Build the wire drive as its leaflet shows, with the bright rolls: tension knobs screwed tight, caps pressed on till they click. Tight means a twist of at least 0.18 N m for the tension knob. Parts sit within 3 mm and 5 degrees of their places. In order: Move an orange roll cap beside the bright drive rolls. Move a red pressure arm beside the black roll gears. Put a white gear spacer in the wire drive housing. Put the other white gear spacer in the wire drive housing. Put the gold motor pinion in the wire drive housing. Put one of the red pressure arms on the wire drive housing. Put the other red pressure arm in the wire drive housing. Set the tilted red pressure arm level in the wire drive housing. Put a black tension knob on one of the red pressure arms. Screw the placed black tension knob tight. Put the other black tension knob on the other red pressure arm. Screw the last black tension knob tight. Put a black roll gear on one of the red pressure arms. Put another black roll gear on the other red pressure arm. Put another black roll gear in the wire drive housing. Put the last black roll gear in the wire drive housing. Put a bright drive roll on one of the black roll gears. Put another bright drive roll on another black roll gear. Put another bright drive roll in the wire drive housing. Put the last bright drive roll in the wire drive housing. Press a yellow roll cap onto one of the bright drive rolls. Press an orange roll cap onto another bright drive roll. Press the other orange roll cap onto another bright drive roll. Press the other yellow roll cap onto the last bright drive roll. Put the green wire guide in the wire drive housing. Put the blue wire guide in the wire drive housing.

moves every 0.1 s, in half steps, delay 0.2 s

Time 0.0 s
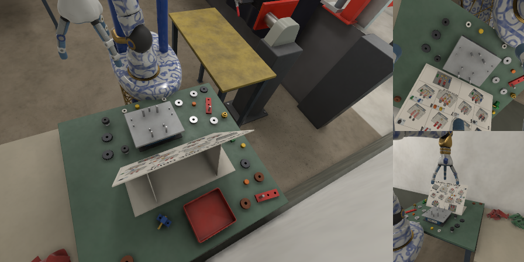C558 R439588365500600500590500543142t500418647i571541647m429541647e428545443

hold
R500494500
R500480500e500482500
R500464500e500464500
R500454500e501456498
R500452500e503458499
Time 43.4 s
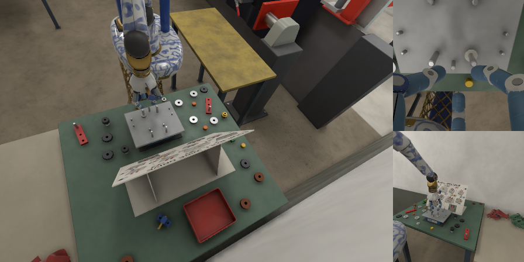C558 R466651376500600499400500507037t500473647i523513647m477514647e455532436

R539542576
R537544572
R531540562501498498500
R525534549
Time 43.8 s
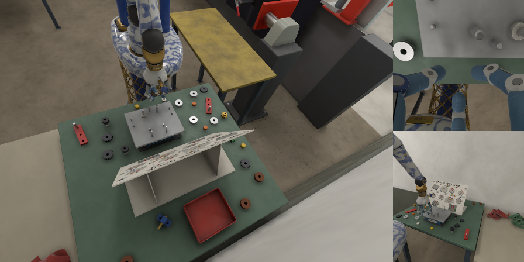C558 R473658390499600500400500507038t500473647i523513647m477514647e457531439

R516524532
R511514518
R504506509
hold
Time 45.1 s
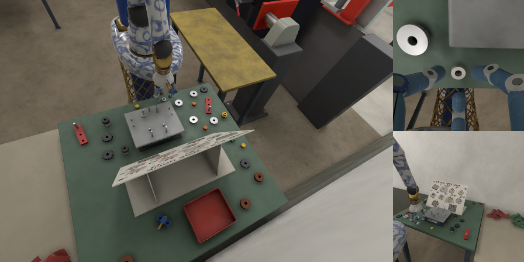C558 R479673401500600500400500507038t500473647i523513647m477514647e464535431

R500514500t500505500m504497500
R500506500t500505500i495497500m505498500
Rt500505500i495497500m504498500
Rt500505500m504498500
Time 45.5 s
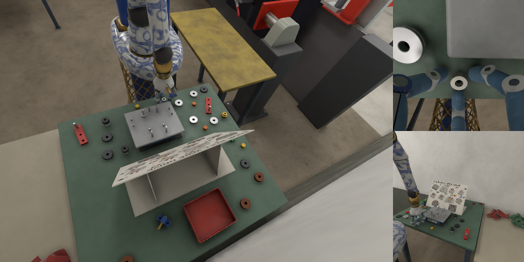C558 R479678401500600500400500507029t500477647i519511647m480511647e466538426

Rt500503499i496498498m503498499
Rt500507497i491495496m509495496
Rt500508496i489494494m511494494
Rt500510496i488493494m513493494
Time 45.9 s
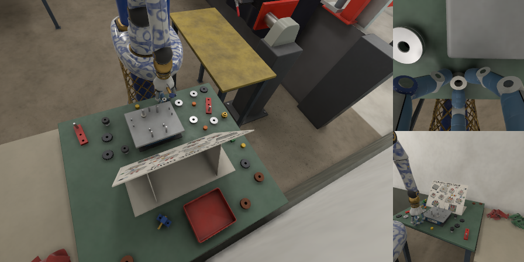C558 R479678401500600500400500507020t500482647i515509647m484509646e466538426

Ri488493494
Rt500509496m512493494
R500498500
R500488500
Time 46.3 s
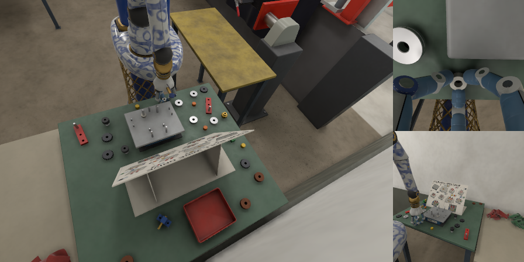C558 R479678401500600500400500507016t500484646i514508646m486508646e466538426

R499474497
R496450484e467478536
R494432466
R491422448
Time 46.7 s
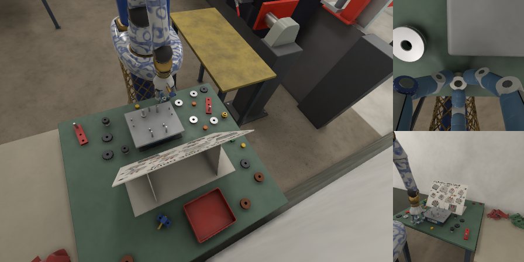C558 R479675401500600500400500507016t500484646i514508646m486508646e465536429

R491420432
R488426421
R487436419
R489458427
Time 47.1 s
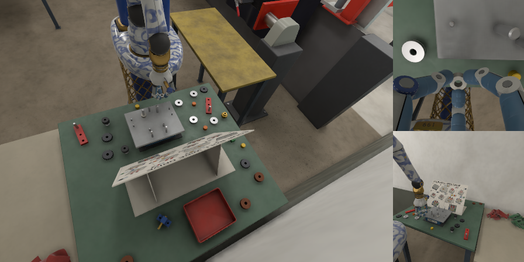C558 R477657388501600500400501506016t500484646i514508646m486508646e457532438

R491480439
R494502462
R498514483
hold
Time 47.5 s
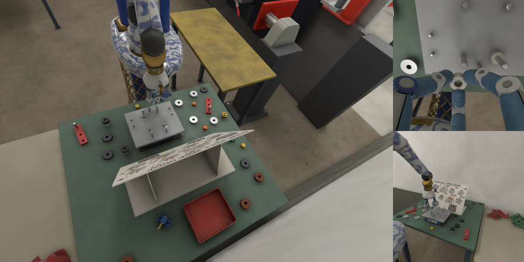C558 R475650375501600500400501506016t500484646i514508646m486508646e457533434

R501502498
hold
hold
R500504500
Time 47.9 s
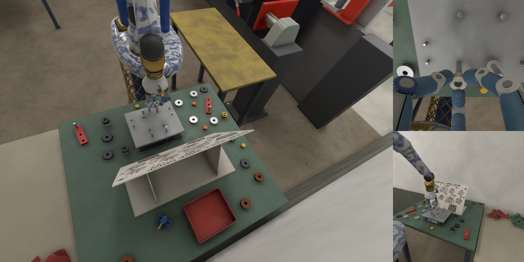C558 R475652373501600500400501506016t500484646i514508646m486508646e457534432

R500508500
R500512500
R500516500
R500524500
R500532500
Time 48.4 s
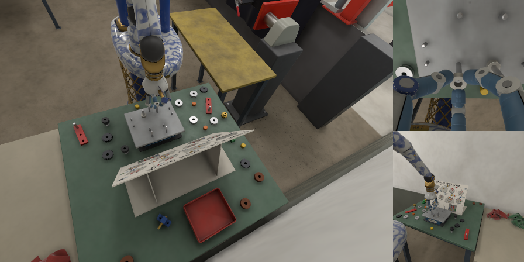C558 R475654373500600500400500506016t500484646i514508646m486508646e457534430

R500538500
R501534498
R501528498
R501520498t500507497i491495495m509494495
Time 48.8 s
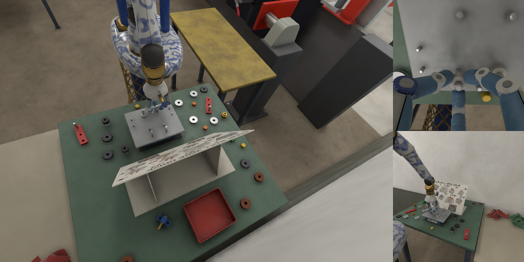C558 R474661373500600500400500506016t500484646i514508646m485509646e459537425

R500514500t500502499i497498498m503498498
R500508500t500499500i501500500m500501500
Rt500498500i501500500m499501500
Rt500498500i502501500m499501500
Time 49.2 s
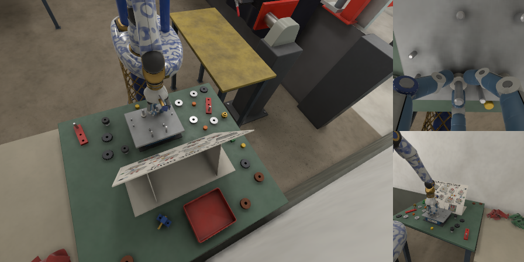C558 R474665373500600500400500506017t500484646i514508646m485509646e459538423

Rt500498500m499501500
Rm499500500
Rm499500500
R500498500t500498500i502501500m497501500
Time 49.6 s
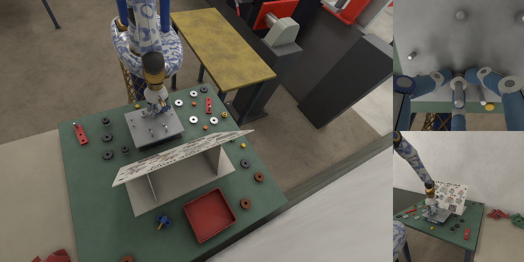C558 R475665373500600500400500506021t500482646i516509646m483510646e459538423

R500488500t500492500i508504500m491505500
R502476501t500492500m493504500
R511456502t500494501i506504501
R524440502t500497501
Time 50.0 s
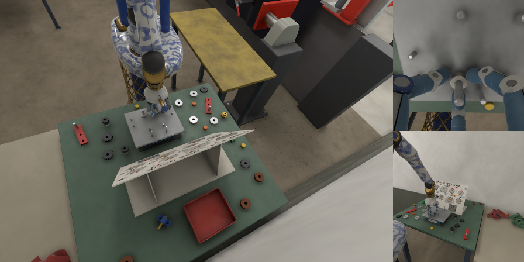C558 R475664373500600500400500506028t500478646i518511646m480511646e459538423

R550440506501498503500
R576452509i501500500m500500501
R594470509500496500500e520502505
R604486512501496498500
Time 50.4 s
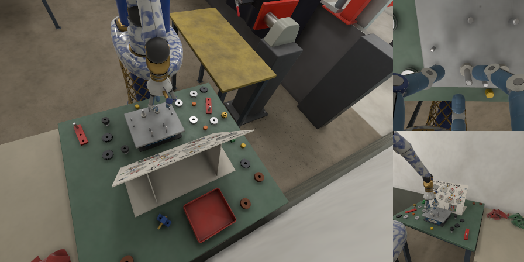C558 R483652373499600500400499505040t500472647i524514647m475514646e461534432

R607498511501496498500
R609506512500496500500
R609512512498496499500
R607518511499496497500
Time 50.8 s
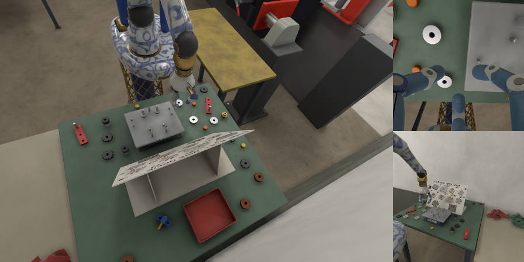C558 R502649376499600500400499503040t500472647i524514647m475514647e466536430

R605522510499494497500
R605526510
R602528511499496497500
R598532511499496497500
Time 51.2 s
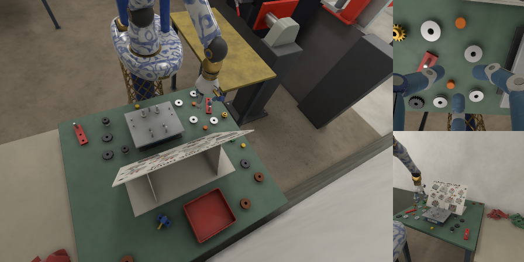C558 R525653378499600500400499500040t500472647i525514647m475514647e478542425

R585532510
R568530507498498499500
R544522505
R524516502e512516488
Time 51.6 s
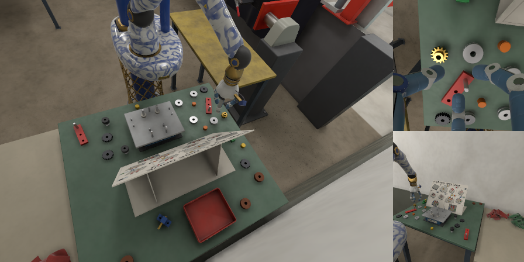C558 R548661381499600500400499497040t500472647i525514647m475514647e494553421

R509510501e502508489
Re499502497
hold
hold
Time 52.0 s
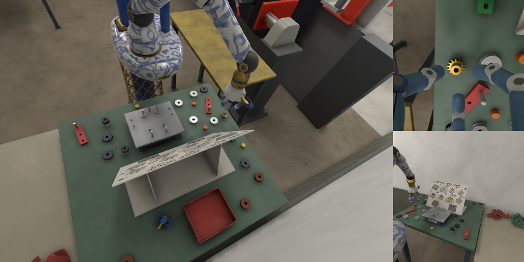C558 R553664381499600500400499497040t500472647i525514647m475514647e495556420

hold
hold
R499510502
R501524503
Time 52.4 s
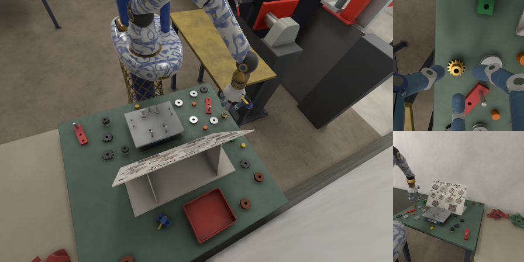C558 R553664381500600500400500497040t500472647i525514647m475514647e495556420

R502536504
R502540504
R500536504501498498500
R499530502t500503500i497499500m503498500
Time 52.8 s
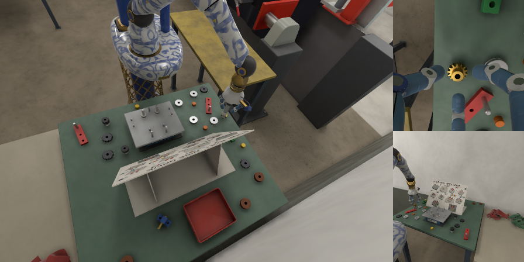C558 R553670382500600500400500497040t500472647i525514647m475514647e497558419

R498520499500500500500t500506500i495498500m505497500
R500514500m505497500
Rt500506500i496497500m505497500
Rt500505500i496497500m505497500
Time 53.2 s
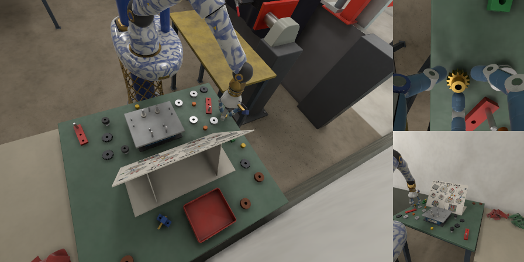C558 R553675382500600500400500496033t500476647i521513647m479512647e499561418

Rt500502499i498499499m503498499
Rt500505498i494497497m507496497
Rt500507497i491495496m510494495
Rt500507497i491495496
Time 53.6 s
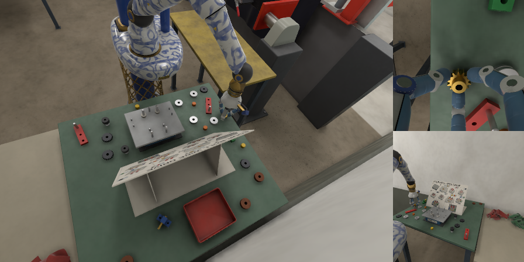C558 R553676382500600500400500496025t500480647i518510646m482510647e499561418

R500498500
R500486500
R496474500
R476462498500498500500
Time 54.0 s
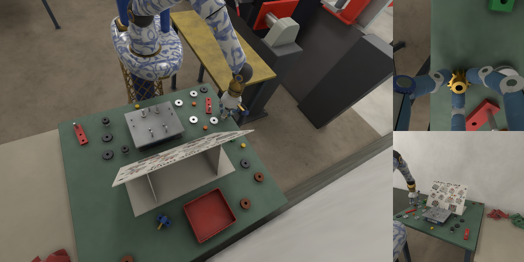C558 R553675382500600500400500496022t500482646i517510646m483510647e499561418

R452454495500494500500t500507497m510494495
R426448492500484500500i490494495m511494494
R408450491502478501500t500509496i489494494m512493493
R399454490501474503500i488493494m513493493
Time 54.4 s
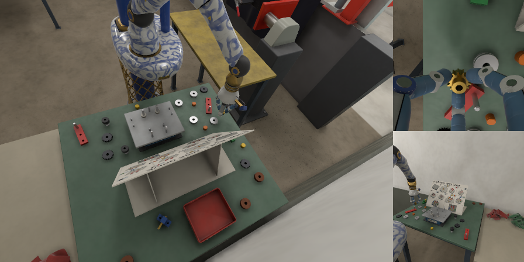C558 R546667381500600500400500493022t500482646i517510646m483509646e494555419

R396456488501472503500m512493494
R395460490501472503500e425460514
R393462489501472503500
R393466489502472501500
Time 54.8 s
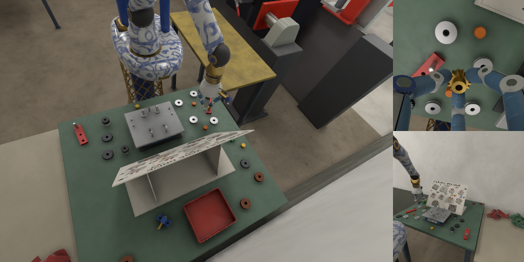C558 R525657379501600499404501473022t500482646i517509646m484509646e479544423

R392468490503474502500
R391470488502474504500
R391474488501472503500
R390480489501472503500
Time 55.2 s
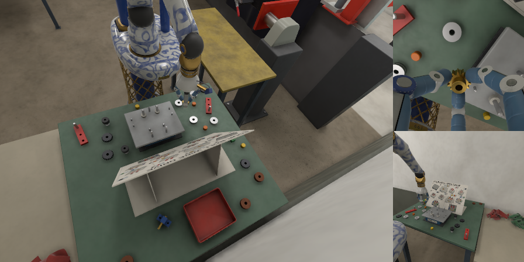C558 R499649376501600500412501452022t500482646i517509646m484509646e461535430

R390486489501474503500
R398498489502476501500
R409510489502480501500
R437528493501488503500
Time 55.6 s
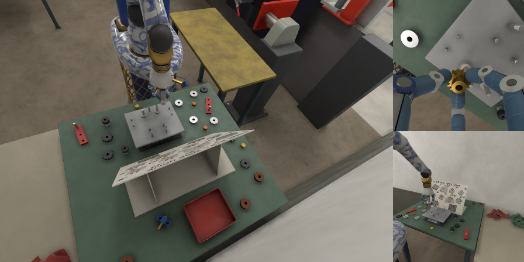C558 R478646374501600500422500437022t500482646i517509646m484509646e455532435

R465542496501494503500i488495495
R485540498
R496528500
R500512500
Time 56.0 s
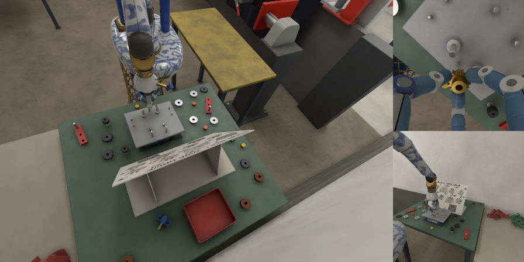C558 R466653373500600501428501431022t500482646i517509646m484509646e451533432

hold
hold
R502502501498506499500
R501504503498510499500
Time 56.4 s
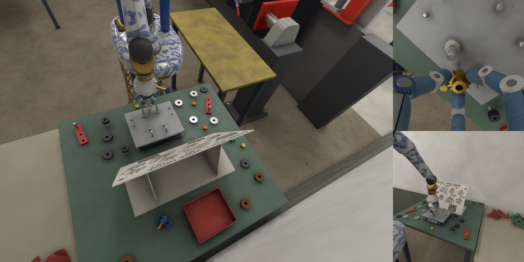C558 R466655373500600500428500431022t500482646i517509646m484509646e451534429

R501508503500506500500
R502514501
R500518500
R500520500
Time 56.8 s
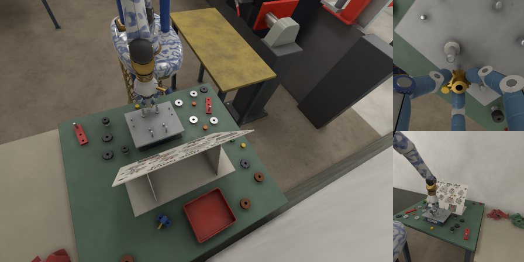C558 R466657373500600500425500434022t500482646i517509646m484509646e451535429

R500520500
R500518500t500507497i490495496m509494496
R500514500t500502499i497498499m503498499
R500508500t500499500i501500500m500501500
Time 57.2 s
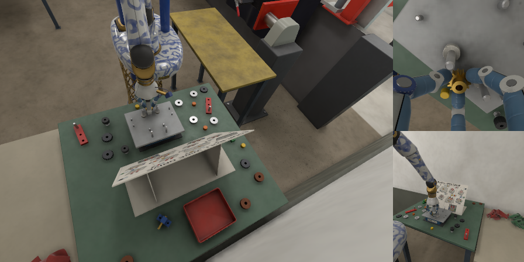C558 R466661373500600500425500434022t500482646i517509646m484509646e452536426

Rt500499500i501501500m499501500
Rt500498500i502501500
Rt500498500i502501500m498501500
Rt500498500m498501499
R500498500
R500488500t500498500m499501500
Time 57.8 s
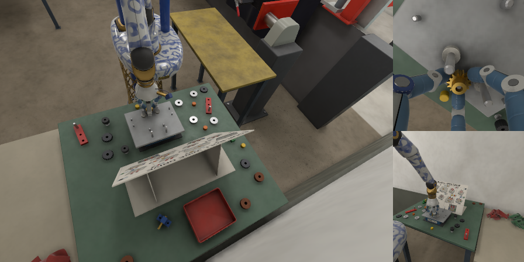C558 R466663373500600500425500434028t500478646i520511646m481511646e452537424

R500474500t500496500i502502500m497502500
R497454501t500491500i507505500m493504500
R490440497t500491500i508505500m492505500
R469444489500502500500m494504501
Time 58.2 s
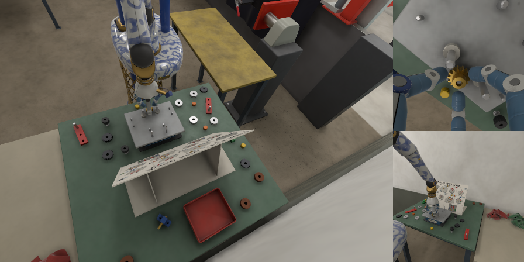C558 R466657373500600500425500434036t500474646i522513646m478513646e451535429

R446460478e476494514
R421480468502504501500
R407498462502506501500
R399510459502506501500
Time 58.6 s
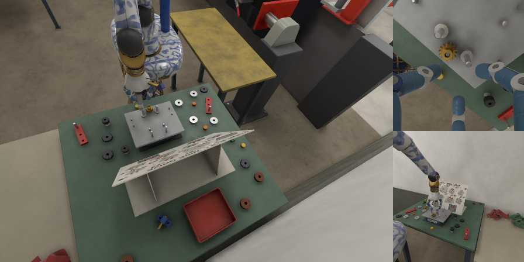C558 R458649370500600499424500435049t500468646i528516646m472516647e449533433

R399518459500506500500
R399522459499506502500
R401526459499506502500
R401528459499506502500
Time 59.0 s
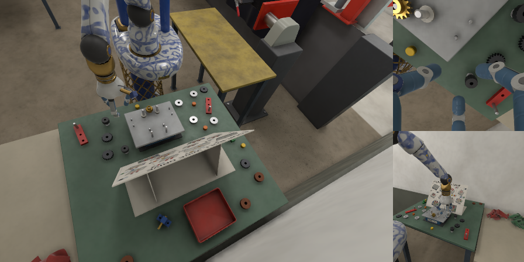C558 R436651361501600500421501439049t500467646i528516646m472517647e442536426

R401530459499506502500
R403532460499506502500e447542460
R407534462
R415530467497504501500
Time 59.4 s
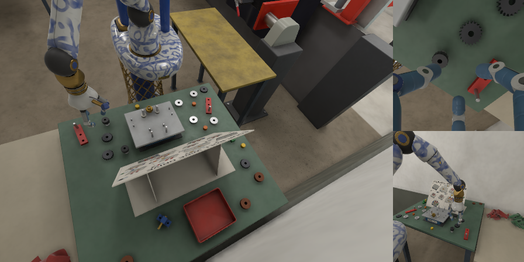C558 R414658353500600501418501442049t500467646i528516646m472517647e432543417

R433526472
R454518480499502502500
R472510488
R487504495
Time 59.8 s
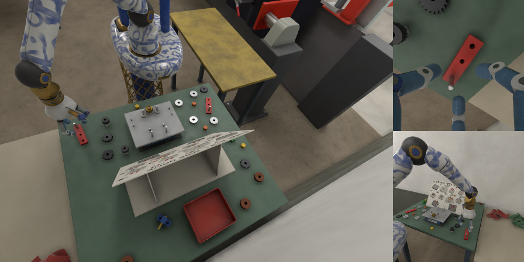C558 R398664346501600501417501444049t500467646i528516646m472517647e422553409

hold
hold
hold
R504506500
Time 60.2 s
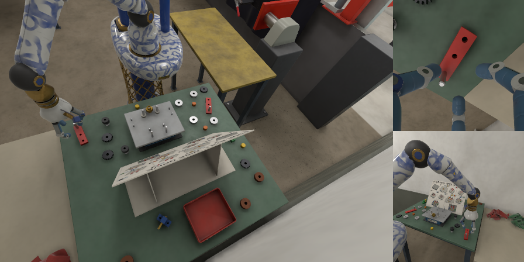C558 R395665345500600500417500445049t500467646i528516646m472517647e420555408

R507512500
R508522498
R505528499
R505534499
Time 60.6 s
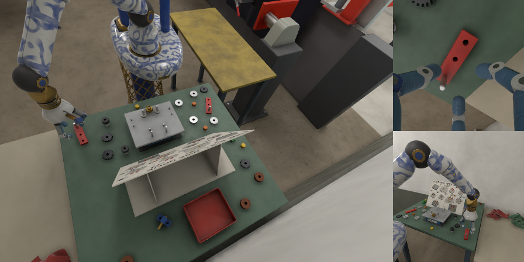C558 R396668345500600500417500445049t500467646i528516646m472517647e421556407

R507536500
R504534500
R500530500t500502501i498499501m503498500
R500522500t500504501i496498501m505497500
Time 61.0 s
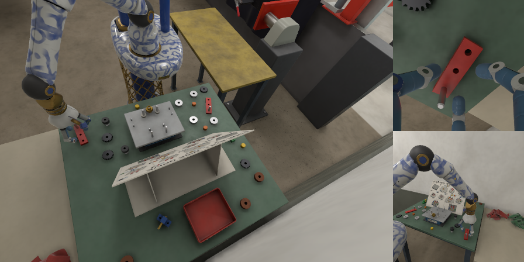C558 R397674345500600500417500445049t500467646i528516646m472517647e420559405

R500514500t500504500i496498500
Rt500506500i495497500m504497500
Rt500504498i495497498m504497498
Rt500507498i491495497m508495497
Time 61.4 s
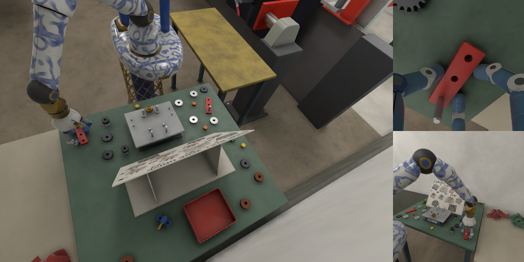C558 R397679345500600500417500445040t500472647i525515647m476514647e419561403

Rt500510496i489493495m512493495
Ri491493496
R500500500t500512496i494493497m507493496
Rt500511497i493493497m506493497
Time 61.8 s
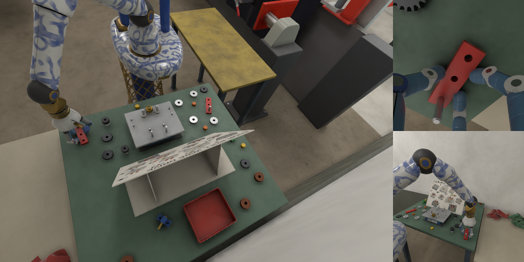C558 R397679345500600500417500445031t500473646i518513645m483513645e419561403

hold
R500498500
R500488500
R504476500t500510496i497494498
R522462501i499495499m501495499
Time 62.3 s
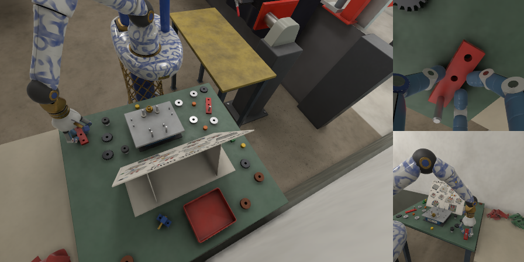C558 R397678345500600500417500445025t500474647i513512644m487512644e420561403

R545452503500502500500t500508497i501496499m500496499
R569448505500504500500t500507497m499496499
R588448507500506500500t500506498i502496500
R598452506500508500500
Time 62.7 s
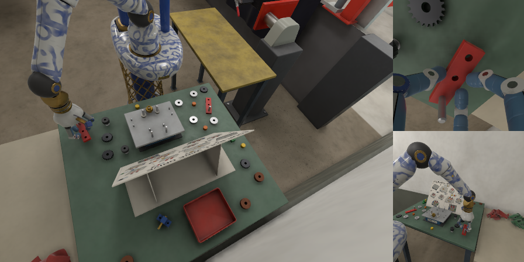C558 R404670345500600500416500445025t500474646i513512644m487512644e423556406

R602456508500508500500t500507498i500495499m500495499
R603460507501506498500m501495499
R603462507501506498500t500508497e541476521
R603466507501506498500
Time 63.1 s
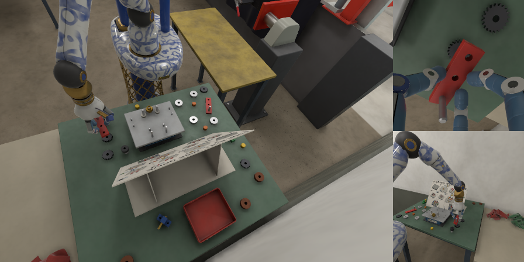C558 R425660347499600500413499450026t500474646i514512644m486512644e435547411

R604468508501506498500
R607472507500506500500
R604478508500506500500
R591490507501506498500
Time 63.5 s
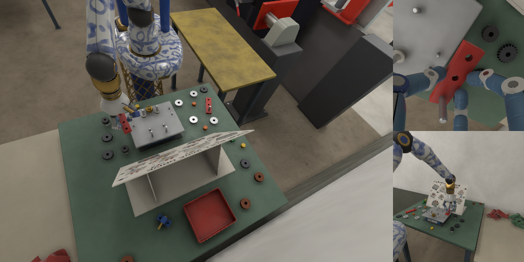C558 R451652348499600500411499454026t500475646i514512644m487512644e447542416

R574502504
R546510501
R522514501
R507510500498500499500t500507498i500496499m500495499
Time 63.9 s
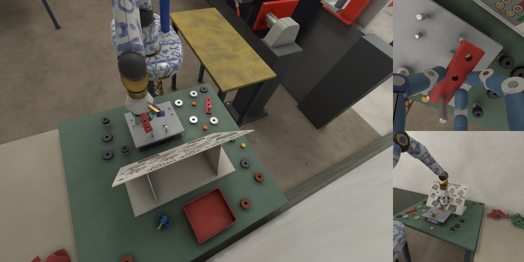C558 R466651349500600500410500457026t500475646i514512644m487512644e453542416

hold
hold
hold
Rt500506498m500496499
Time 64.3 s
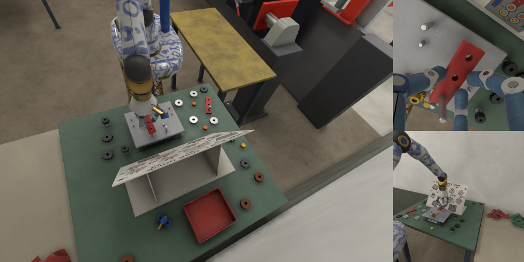C558 R468653349500600500410500457026t500474646i514512644m487512644e454542415

R502498501i501496499m499496499
R504494500495500509500
R506492501491500520500
R508496502489500523500
R506504501490500522500t500507498i498495499m502495499
R503510499492500514500t500508497m502495498
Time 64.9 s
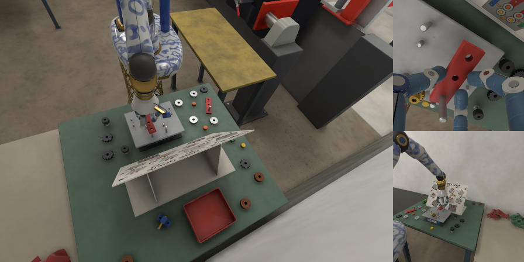C558 R468652349493600497410492457026t500474646i515512644m486512644e457542417

R502514501t500510497i496494498m504494498
R500522500t500509497i497494498m503494498
R500530500
R501534498t500507498i498495499m502496499
